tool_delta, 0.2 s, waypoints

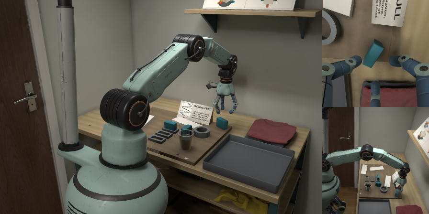R 313 571 1368, 0 100 0, 87 0 50, 54, tips 0 -35 147, 30 18 147, -30 18 146. Base. Camera 1489, -1 37 93, 100 2 0

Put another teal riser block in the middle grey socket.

R500500500500500500500t500500500i500500500m500500501 B500500500
